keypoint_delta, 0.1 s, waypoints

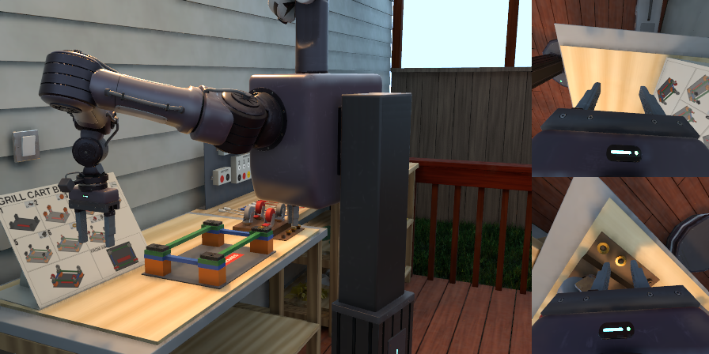R 95 512 1945, 0 100 0, 33 0 -94, 36. L -392 368 1241, 0 100 0, -90 0 45, 70. Base. Camera 564, 0 18 98, 100 0 0

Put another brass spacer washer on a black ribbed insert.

R503507500500500500498500499 L501500500498499499498501501 B500500500
